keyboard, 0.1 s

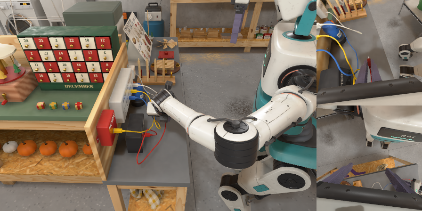R 333 328 903, 0 100 0, -40 0 -92, 128. L 21 623 691, 6 82 57, 99 0 -12, 12. Base. Camera 696, -1 62 78, 100 2 0

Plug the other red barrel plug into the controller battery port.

L> a1 r23 s1 q1 x12
